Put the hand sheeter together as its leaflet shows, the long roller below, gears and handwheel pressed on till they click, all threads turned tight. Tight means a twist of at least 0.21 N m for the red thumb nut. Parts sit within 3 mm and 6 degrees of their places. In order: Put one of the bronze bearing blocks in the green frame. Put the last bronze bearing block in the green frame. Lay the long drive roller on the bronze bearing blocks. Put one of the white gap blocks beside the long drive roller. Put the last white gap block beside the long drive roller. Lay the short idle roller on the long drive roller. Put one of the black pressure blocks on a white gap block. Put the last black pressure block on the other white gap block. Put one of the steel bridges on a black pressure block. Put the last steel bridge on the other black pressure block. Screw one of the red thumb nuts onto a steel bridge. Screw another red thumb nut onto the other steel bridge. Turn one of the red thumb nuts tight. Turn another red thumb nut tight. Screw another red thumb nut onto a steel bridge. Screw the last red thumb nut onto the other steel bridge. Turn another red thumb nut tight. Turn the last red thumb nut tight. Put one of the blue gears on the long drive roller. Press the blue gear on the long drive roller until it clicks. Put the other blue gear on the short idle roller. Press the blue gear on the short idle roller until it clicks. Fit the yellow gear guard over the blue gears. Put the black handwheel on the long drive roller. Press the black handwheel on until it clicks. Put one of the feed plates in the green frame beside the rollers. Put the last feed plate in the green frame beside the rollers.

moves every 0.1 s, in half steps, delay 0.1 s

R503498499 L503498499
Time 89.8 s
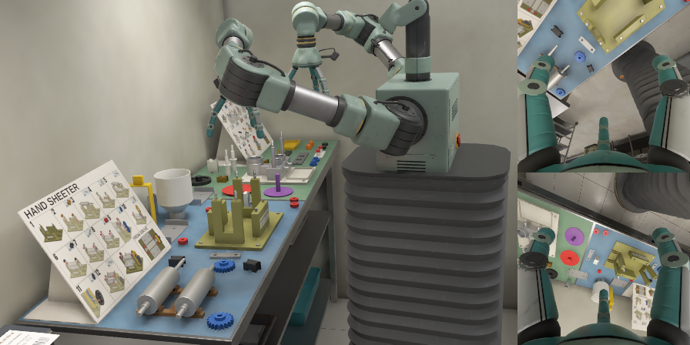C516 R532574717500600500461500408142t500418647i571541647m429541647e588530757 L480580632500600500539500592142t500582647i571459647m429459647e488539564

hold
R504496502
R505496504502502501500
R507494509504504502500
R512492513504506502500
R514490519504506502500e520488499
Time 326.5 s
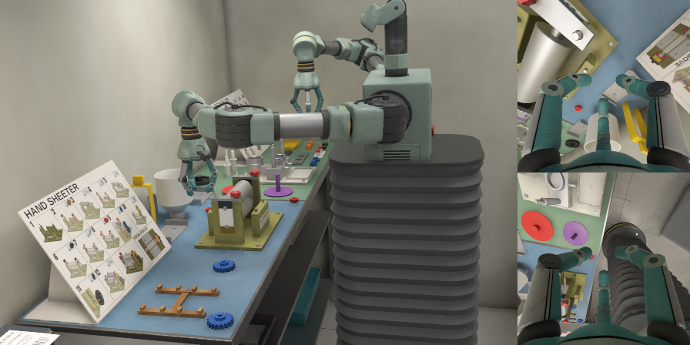C516 R534598764500600500584500446040t500472646i525514647m476514646e593553799 L444625655500600500444500417042t500529646i525485647m475485646e479570594

B501499458
B501499446
B501499438
B501498434
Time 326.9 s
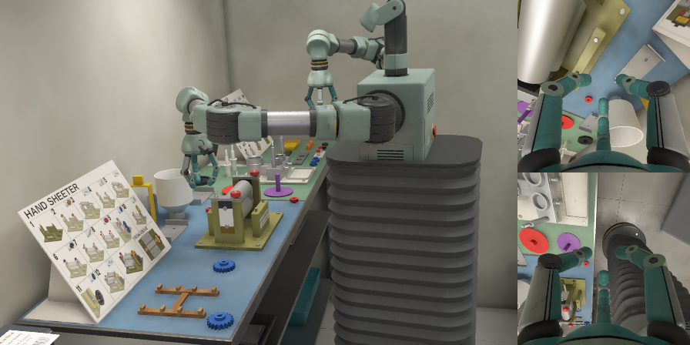C516 R549598772500600500576500435040t500472646i525514647m476514646e609553799 L445625676500600500434500425042t500529646i525485647m475485646e473570607

B501498436
L502496496 B501499445
B501499458
B500499473
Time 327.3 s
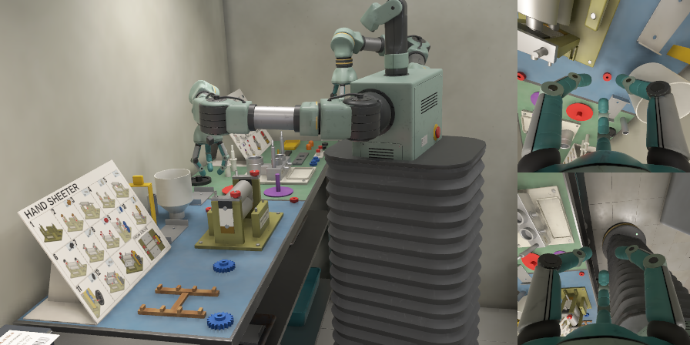C516 R571598779500600500563500422040t500472646i525514647m476514646e636553794 L451625703499600500421499438042t500529646i525485647m475485646e466570631

hold
hold
hold
hold
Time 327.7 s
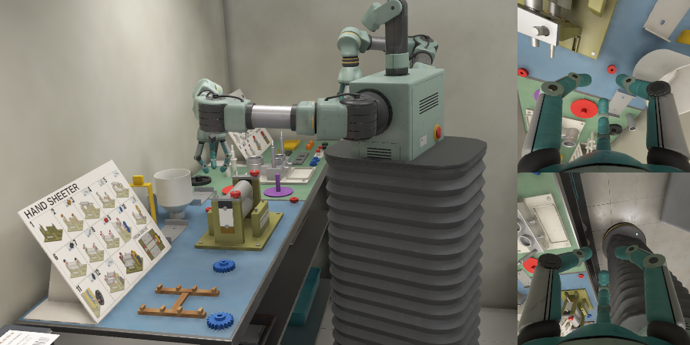C516 R574598779500600500561500420040t500472646i525514647m476514646e642553792 L453625707499600500420500441042t500529646i525485647m475485646e465570637

hold
hold
hold
hold
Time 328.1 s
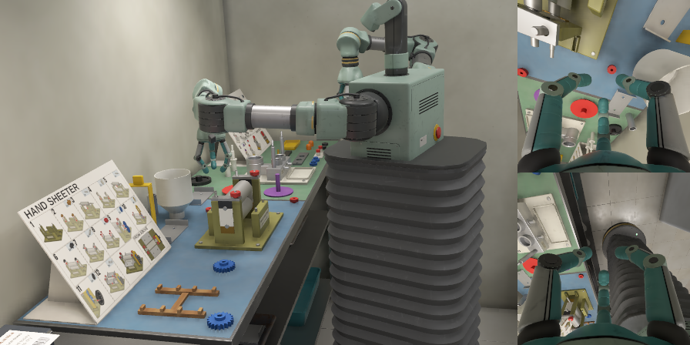C516 R574598779500600500561500420040t500472646i525514647m476514646e642553792 L453625707499600500420500440042t500529646i525485647m475485646e465570637

L496502500500488500500
L491506507500476500500
L488510513500458500500
L485510516500446500500
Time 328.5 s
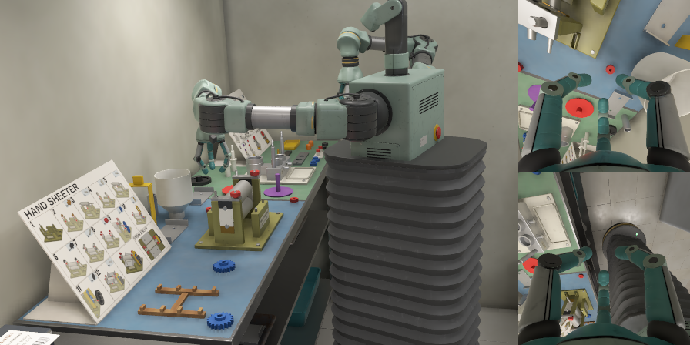C516 R574598779500600500561500420040t500472646i525514647m476514646e642553792 L451626708500600500426500433042t500529646i525485647m475485646e465570638

L485512516500436500500
L485514516502430501500
L486516514502428501500
L487516512500428500500
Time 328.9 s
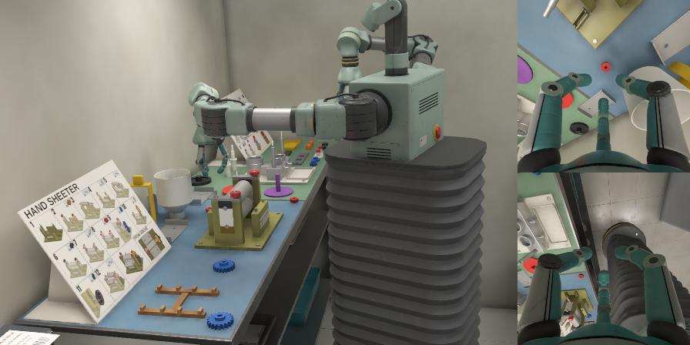C516 R574598779500600500561500420040t500472646i525514647m476514646e642553792 L448629712500600500459500409042t500529646i525485647m475485646e466573643

L489518511500434500500
L490520509500444500500
L491522505502460501500
L497522503502474501500
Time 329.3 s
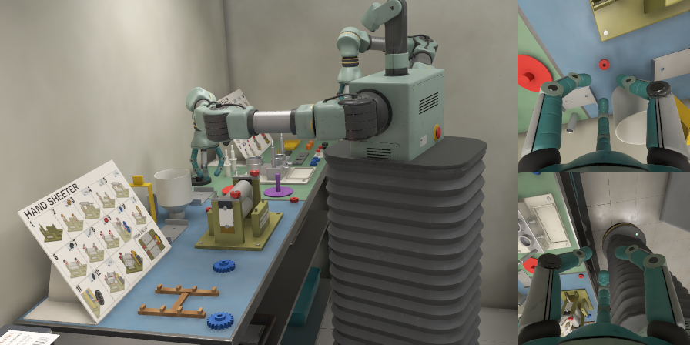C516 R574598779500600500561500421040t500472646i525514647m476514646e642553792 L446633714500600499499499400042t500529646i525485647m475485646e467577647

L498514499
hold
hold
hold
L502514496
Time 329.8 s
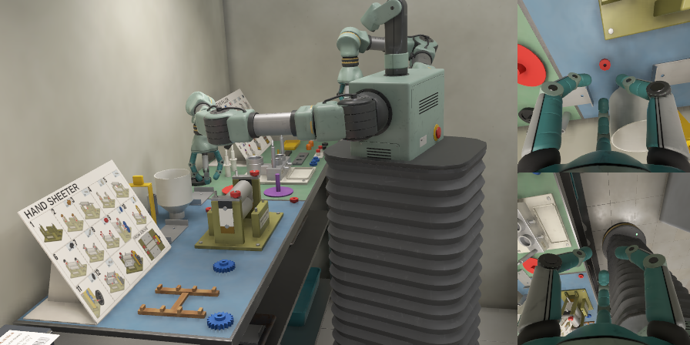C516 R574598779500600500561500421040t500472646i525514647m476514646e642553792 L446635715500600500507500400042t500529646i525485647m475485646e467580647

L502532496
L502552496
L502562496
L502568496
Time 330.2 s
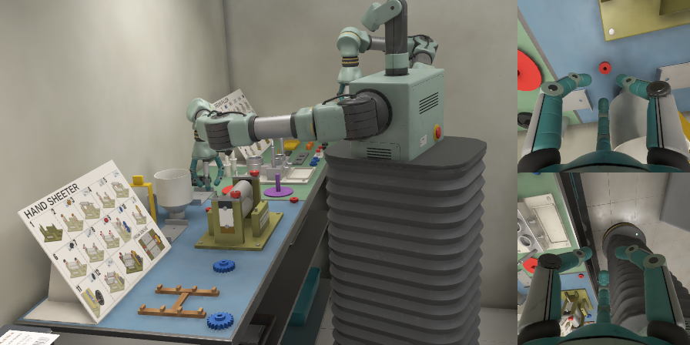C516 R574598779500600500561500420040t500472646i525514647m476514646e642553792 L446642715500600500507500400042t500529646i525485647m475485646e468583647

L502568496
L502564496500500500500
L502558494
L503548497
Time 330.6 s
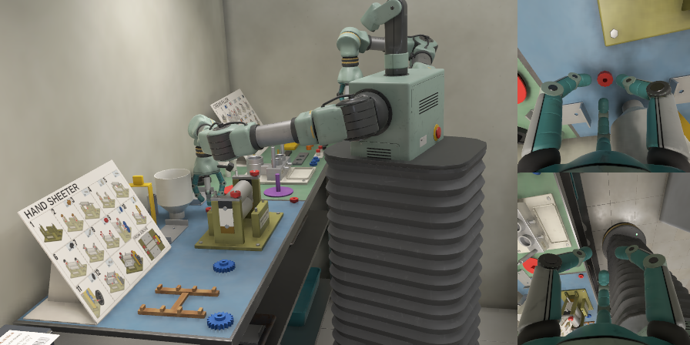C516 R574598779500600500561500420040t500472646i525514647m476514646e642553792 L446655715500600500507500400042t500529646i525485647m475485646e469591648

L502534496
L501516498
L502504496
hold
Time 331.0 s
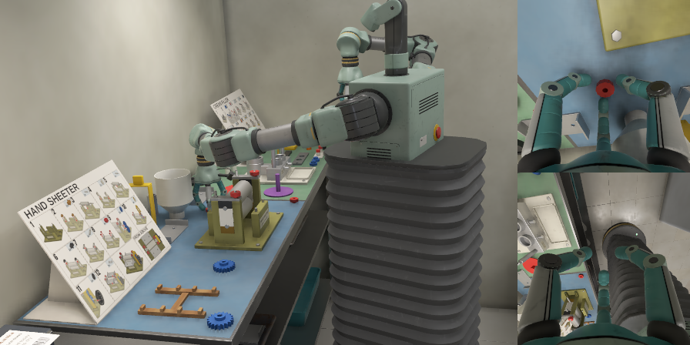C516 R574598779500600500561500420040t500472646i525514647m476514646e642553792 L446661715500600500507500400042t500529646i525485647m475485646e470596648

L502498496
hold
Lt500496500i496502500m503502500
Li495503500m504503500
Lt500496500
Lt500496500i495503500m504503500
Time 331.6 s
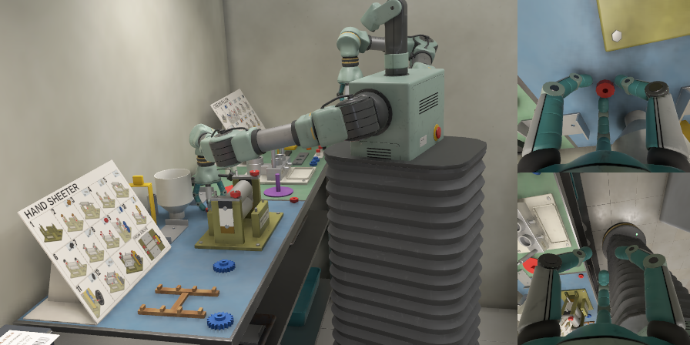C516 R574598779500600500561500420040t500472646i525514647m476514646e642553792 L446661715500600500507500400037t500526646i523487647m477486647e470596648

Lt500496500i495503500m504502500
Lt500496500i495503500m504502500
Lt500496500i495503500m504502500
Lt500501500i495503500m500501500
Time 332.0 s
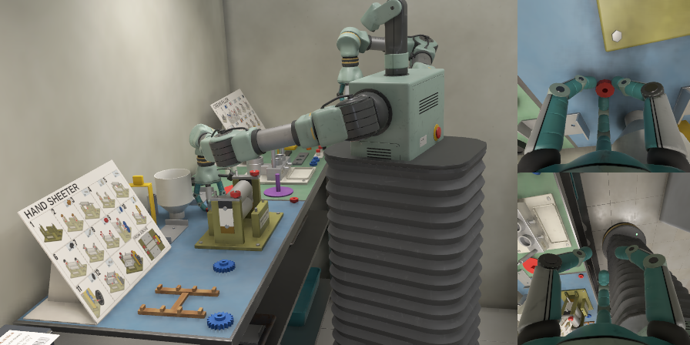C516 R574598779500600500561500420040t500472646i525514647m476514646e642553792 L446661715500600500507500400027t500522647i517490647m481489647e470596648

Lt500498499i497502498m503502498
Lt500492497i491505495m510506495
Lt500489496i489506494m513507494
hold
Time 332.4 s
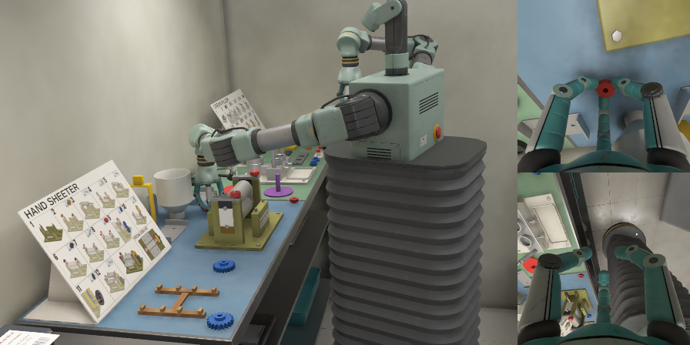C516 R574598779500600500561500420040t500472646i525514647m476514646e642553792 L446661715500600500507500400024t500521647i515492647m482490646e470596648

hold
Lm512508494
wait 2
R489508485500492500500t500499500i501501500m499500500 L502472496
R475522472500480500500 L502444496
R457536457500466500500 L502410494
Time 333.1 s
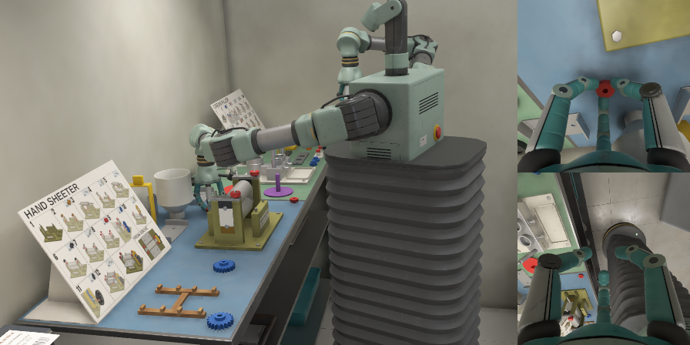C516 R574599779500600500562500421041t500472646i525514647m476514646e642553792 L446661715500600500507500400022t500520646i514492646m482489646e470595648

R448544448500454500500 L503392486
R444548442500444500500 L507378473
R444548442499438502500 L514378454
R447546444499434502500 L523388432m511508494
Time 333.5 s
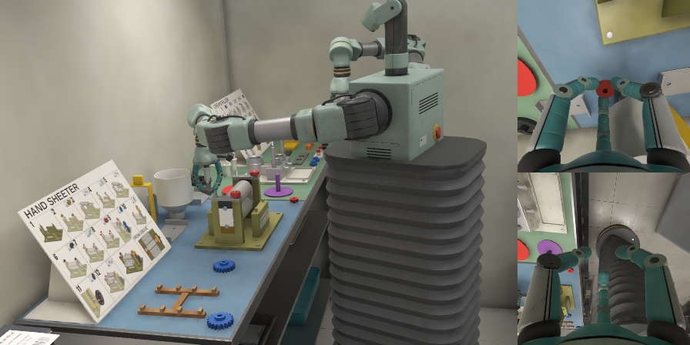C516 R565607771501600500581499441042t500471647i525514647m475514646e630552794 L446642713500600500507500400022t500520646i514492646m482489646e467584645

R448544447499432502500 L529402413t500490496i488506494m513509494
R449544449499432502500 L531418396t500488495i486507493m514510493
R449542449499432502500e418502499 L535432387t500487494i485508491m516511491
R451542452499430502500e418502495 L537442383
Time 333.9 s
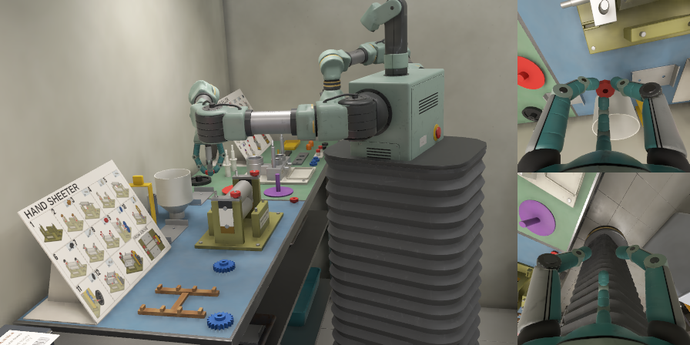C516 R555616761501600500598499480042t500471647i525514647m475514646e615552796 L451623699499600500507500400022t500520646i514492646m482490646e463574629

R452540453500430500500e417502492 L537444381i486508492
R454540453500430500500e415506487 L538446380
R454542453500430500500 L538446380
R454542453499428502500 L538446380
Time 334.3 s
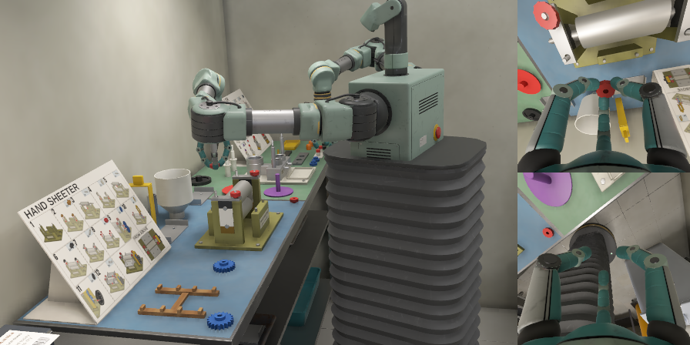C516 R545624752501600500597499525042t500471647i525514647m475514646e600552794 L457613677499600500507500400021t500520646i513492646m482490646e463568608

R453540455499428502500 L539444382
R453542455499430502500 L539446382
R452542453499432502500 L539448382
R451544452499432502500 L538454386
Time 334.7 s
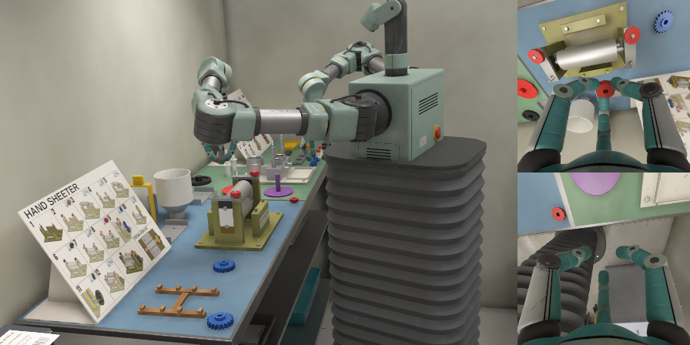C516 R536632744501600500575499566042t500471647i525514647m475514646e585555791 L464603655499600500507501400021t500520646i513492646m482490646e469564587

R449546451500432500500 L535464398
R448550448500434500500 L527484423
R448554448499436502500 L519502447i487507493m517511491
R449556451499442502500 L511508474t499491496i492504496m512508494
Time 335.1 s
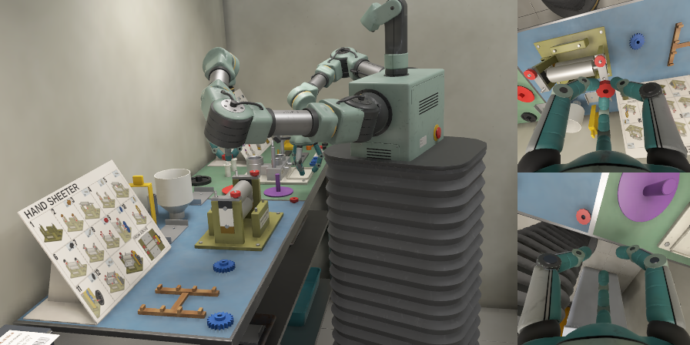C516 R526641735501600500540499592042t500471647i525514647m475514646e569559784 L470597636500600501507501400021t500520646i513492646m482490646e477563570

R455556458499452502500 Lt499491496
R467550469499466502500 Lt499491496
R480542479499478502500 Lt499491496
R493526491
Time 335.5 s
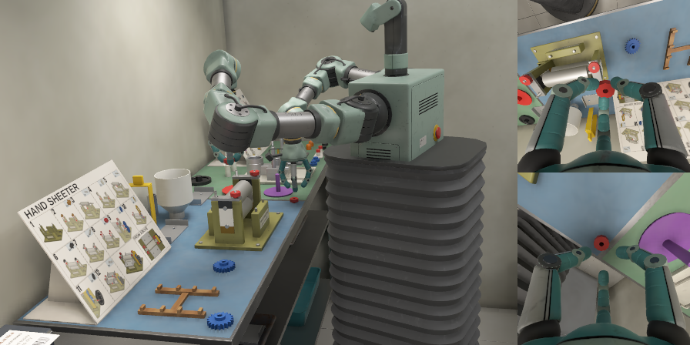C516 R517652726501600500508500600042t500471647i525514647m475514646e557565777 L471598632500600500507500400022t500520646i514492646m482490646e479564567

hold
hold
hold
hold
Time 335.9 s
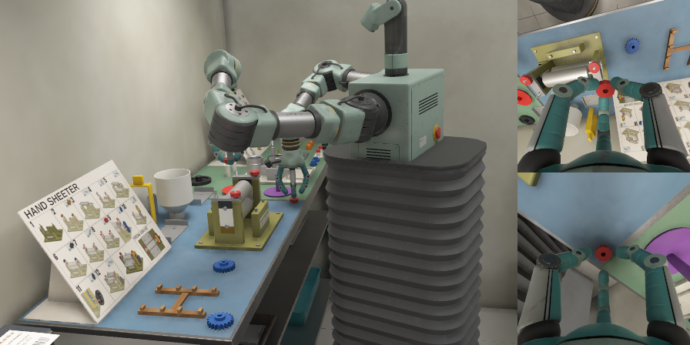C516 R516656725500600500504500600042t500471647i525514647m475514646e555567775 L471598632500600500507500400022t500520646i514492646m482490646e479564567

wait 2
R504498502 L505498504
R506498502
hold
Lt499491496i492504497m513508494
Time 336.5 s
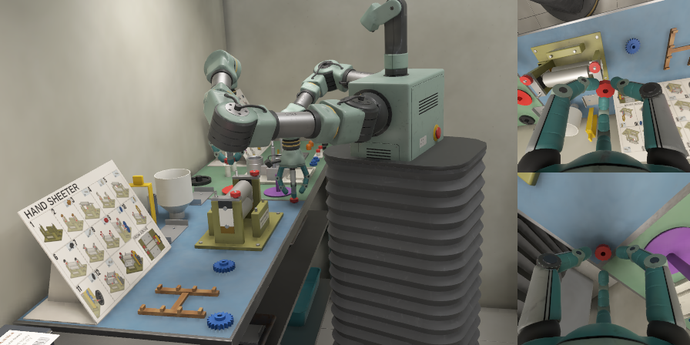C516 R516656725500600500504500600042t500471647i525514647m475514646e556567776 L471598633500600500507500400022t500520646i514492646m482490646e479564567

hold
hold
R503510499
R503524499 Lt499491496i491505495m513510493
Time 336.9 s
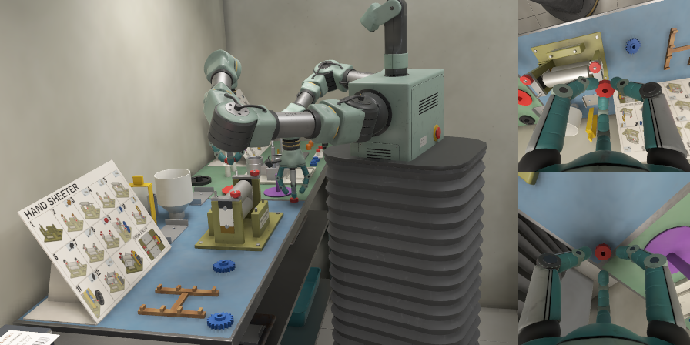C516 R516656725500600500504500600042t500471647i525514647m475514646e556567776 L471598633500600500507500400022t500520646i515491647m482489646e479564567

R503530499
R502524501 Lt499490496i490505495
R503514499 Lt499490496
Lt499490496
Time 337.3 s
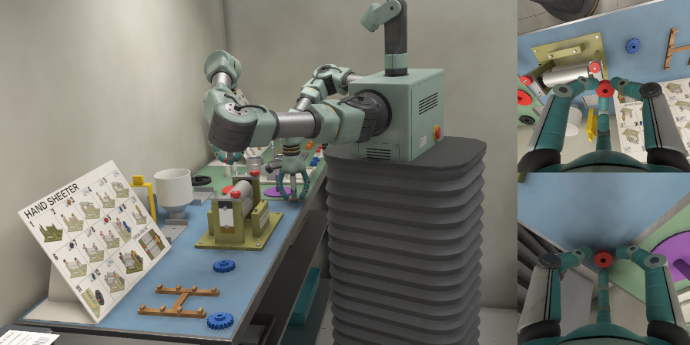C516 R516661725500600500504500600042t500471647i525514647m475514646e555571775 L471598633500600500507500400022t500520646i514492646m482489646e479564567

Lt499490496
Lt499490496
hold
Rt500504500i496498500m503498500
Rt500505500i495497500m504498500
Rt500505500m504498500
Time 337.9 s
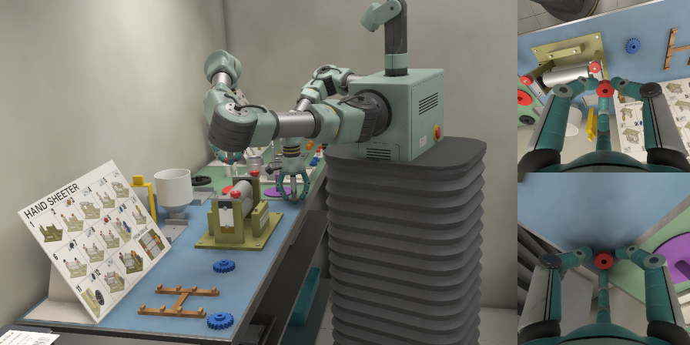C516 R516661725500600500504500600039t500473647i524514647m476513646e555571775 L471598633500600500507500400022t500520646i514492646m482489646e479564567

Rt500505500i495497500m504498500
Rt500505500i495497500m504498500
Rt500505500i495497500m504498500
Rt500505500i495497500m504498500
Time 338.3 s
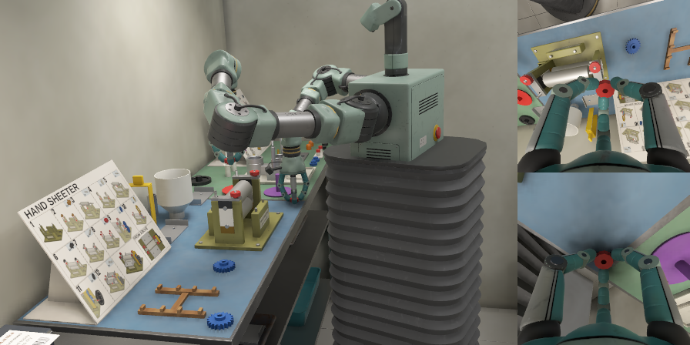C516 R516661725500600500504500600027t500479647i518510647m481511646e555571775 L471598633500600500507500400022t500520646i514492646m482489646e479564567

Rt500500499i499500499m502499500
Rt500505498i493496496m506497497
Rt500510496i487492493m512493494
Rt500514494i483490491m516490491
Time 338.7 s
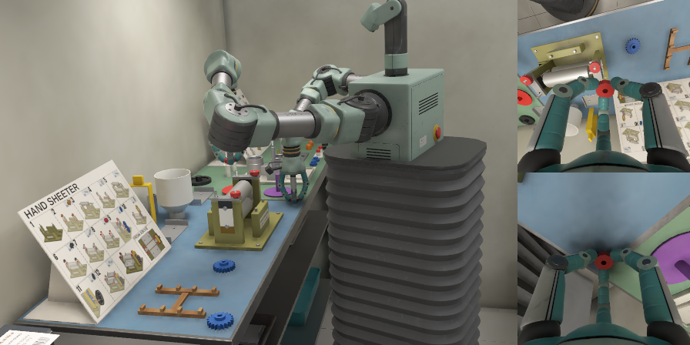C516 R516661725500600500504500600024t500481646i517510646m482510646e555571775 L471598633500600500507500400022t500520646i514492646m482489646e479564567

hold
Rt500512494 Lt499490495i491504496m514510492
Rm516492491
hold
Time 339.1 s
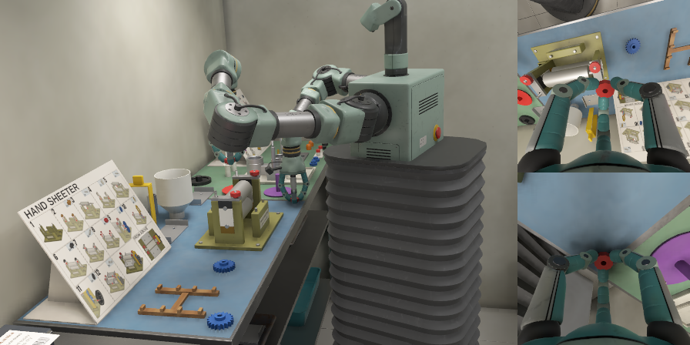C516 R516661725500600500504500600022t500482646i515510646m482509646e555571775 L471598633500600500507500400022t500520646i514492646m482489646e479564567

hold
R503474503500498500500t500508496i490493494m511495495
R503446508 Lt499489495i490505495m515511492
R505412519500492500500 Lt499489495
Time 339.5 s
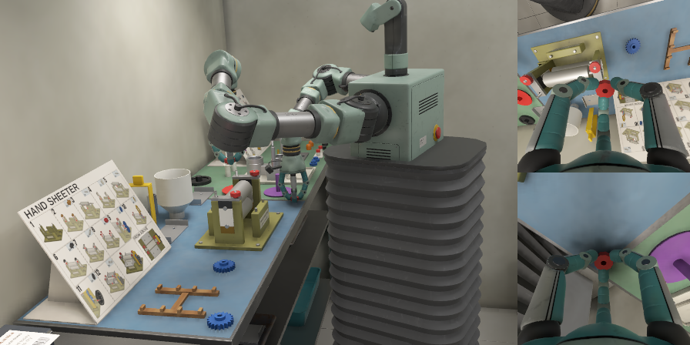C516 R516659725500600500503500600022t500481646i516509646m483510646e555571775 L471599633500600500507500400022t500520646i514492646m482490646e479564567

R510394534500488500500i489493495 Lt499488495i489505495
R512386555500482500500 Lt499488495m515512491
R516388571499478497500t500509496i488493494m511494495 Lt499488495i489506494m516512491
R517394585499476497500t500510496i486492493m512492494
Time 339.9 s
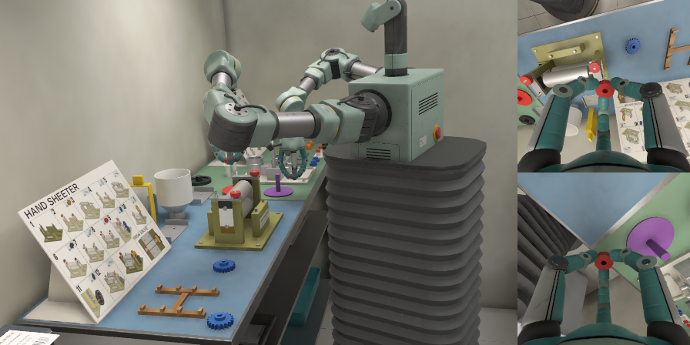C516 R517640733500600500495500600022t500481646i517509646m483510646e562557779 L471598633500600500507500400022t500520646i514492646m482490646e479564567

R518400594499474497500t500512495i484491492m514491493 Lt499488494i488506494
R521404597501474498500i484491491m515491492 Lt499487494
R521406597500476500500 Lt499487494
R520412594500480500500 Lt499487494i487506494
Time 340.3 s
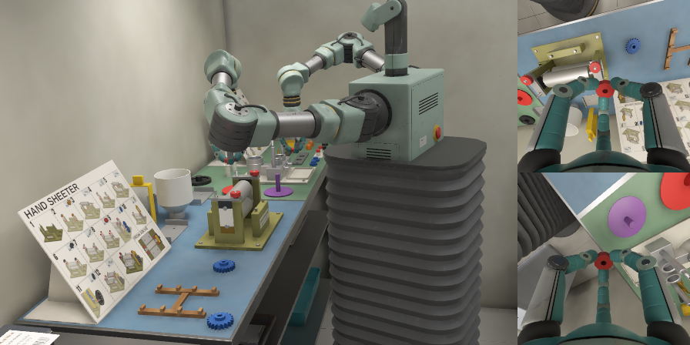C516 R520622750501600500479500598022t500481646i516509646m483509646e577545784 L471598633500600500507500400022t500520646i514492646m482490646e479564567

R518426587500484500500
R516454571501488498500
R512482550501492498500
R507498526
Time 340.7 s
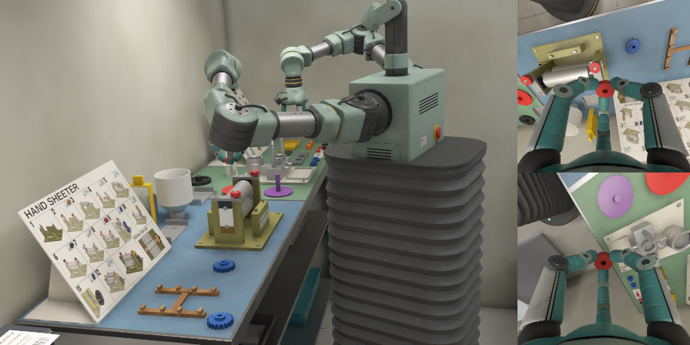C516 R523610765501600499469501595022t500481646i516509646m483509646e588539786 L471598633500600500507500400022t500520646i514492646m482490646e479564567

R504500510
hold
hold
Ri486490492m516492492
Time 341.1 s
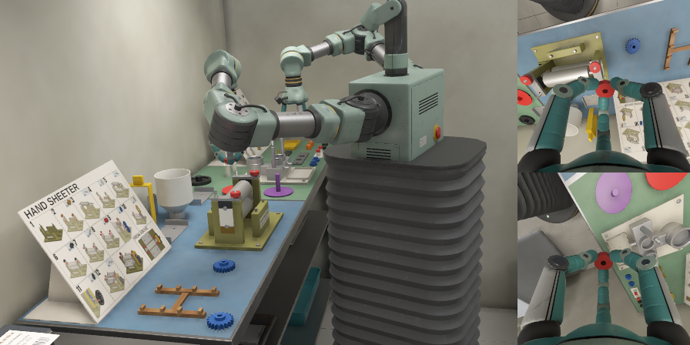C516 R523610767502600500468501595022t500481646i516509646m483509646e590539787 L471599633500600500507500400022t500520646i514492646m482490646e479564567

hold
B500503502
B498511508
B496522517
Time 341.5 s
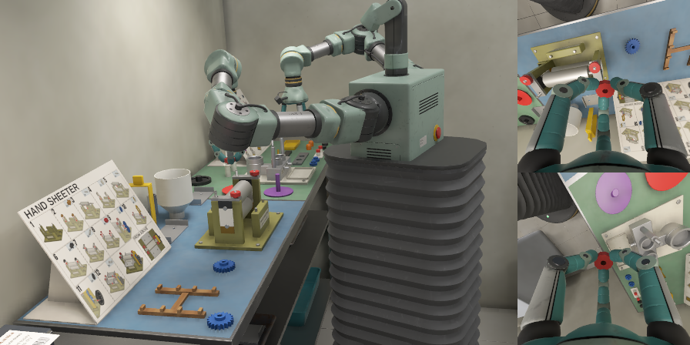C516 R523610767501600500468501595022t500481646i516508646m483510646e589539786 L471598632500600500507500400022t500520646i514492646m482490646e479564567

B494533527
B492543535
B490551540
B489556544
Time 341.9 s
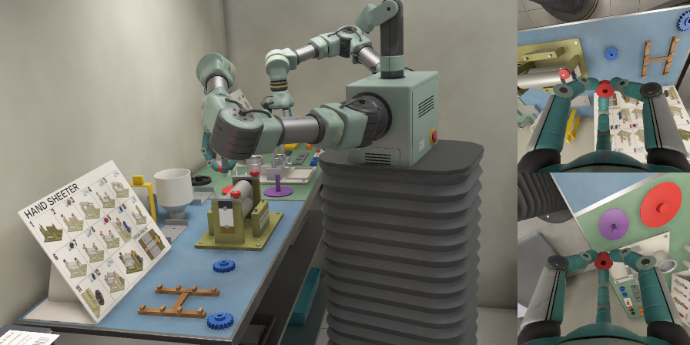C516 R507610746502600500460501591022t500481646i516508646m483510646e574538773 L467598607500600500516500401022t500520646i514492646m482490646e481564545

B488558547
B488558547
B488557545
B489552542
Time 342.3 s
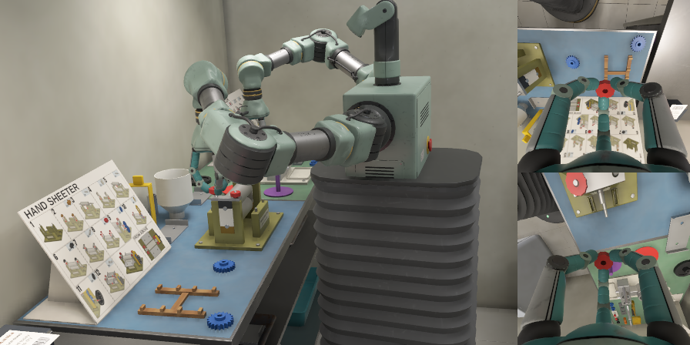C516 R486610708502600500447501585022t500481646i516508646m483510646e549539746 L466599565500600500529500404022t500520646i514492646m482490646e487564508

B491545536
L504494506500500500500t499487495i488506494 B493537529
Lt499487495 B495527521
Lt499487495 B498515512
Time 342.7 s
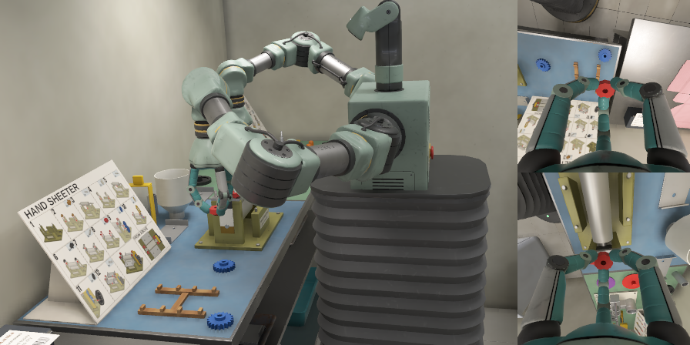C516 R474610679502600501439500579022t500481646i516508646m483509646e532539722 L469599535500600501539501408022t500520646i514492646m482490646e496564479

Lt499487494
L503496510
hold
Rt500513494i485491492m515491492
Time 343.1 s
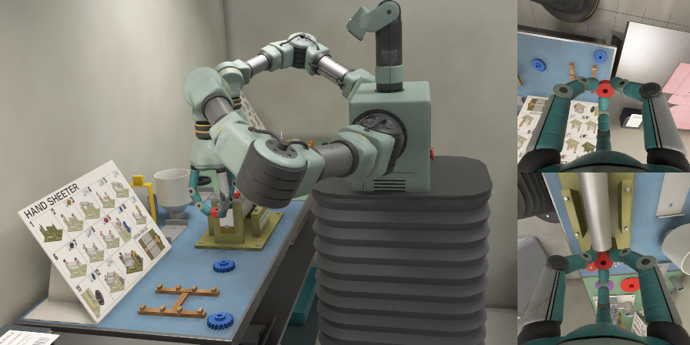C516 R473611677502600500438501579022t500481646i516508646m483509646e529539718 L469598533500600500540500408022t500520646i514492646m482490646e498563473

hold
hold
hold
hold
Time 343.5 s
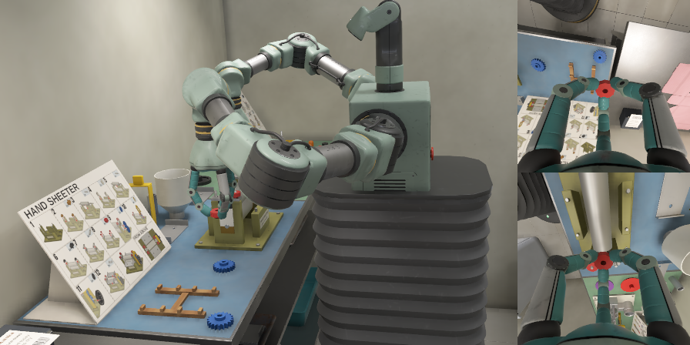C516 R473610676502600500438501578022t500481646i516509646m483509646e528539717 L469598532500600500540500408022t500520646i514492646m482490646e499564473

hold
hold
hold
R501502520500496500500 L500500526500502500500
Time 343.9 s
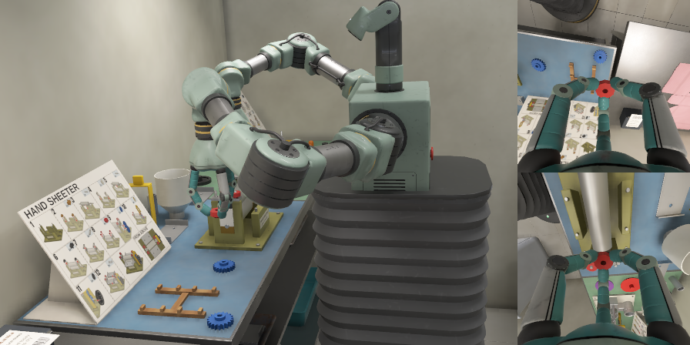C516 R473610677502600500438501578022t500481646i516509646m483509646e528539717 L469598532500600500540500408022t500520646i514492646m482490646e499564473

R498508542500492500500 L497504555500504500500
R495520565500486500500 L495510593500506500500
R492528572498484499500 L490512619500508500500
R496534559498486499500 L490516636500512500500
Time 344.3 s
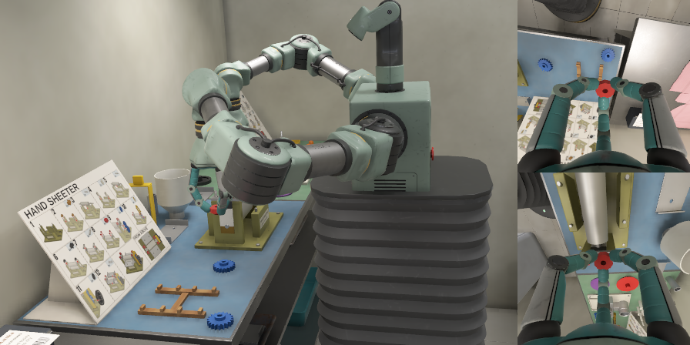C516 R472613684502600500433501575022t500481646i516509646m483509646e530540719 L468600543500600500538500407022t500520646i514492646m482490646e492563479

R498532536 L491516639499514502500
R502522516502496501500 L491516639499516502500
L492516637500518500500
L490516636500518500500
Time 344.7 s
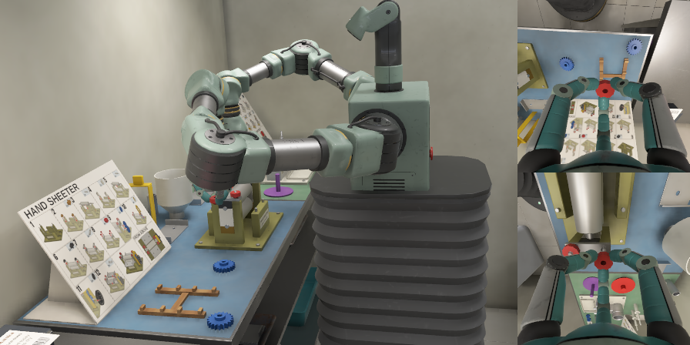C516 R471619691502600500430502571022t500481646i516509646m483509646e532544722 L466603569500600499529499404022t500520646i514492646m482490646e474563500

R503496497499500502500 L490518636502518501500
L489518638502518501500
L488518640502518501500
L489516638499518502500
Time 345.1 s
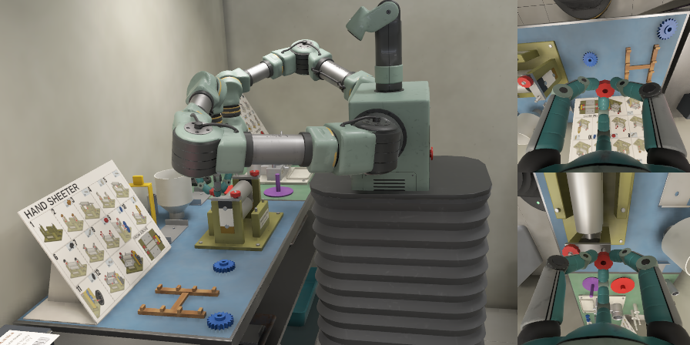C516 R471618691501600500429501571022t500481646i516509646m483509646e532544723 L463607595500600499517499402022t500520646i514492646m482490646e464564524

L490516636499518502500
L490516636501516503500
L488518635502514501500
L489522627502512501500
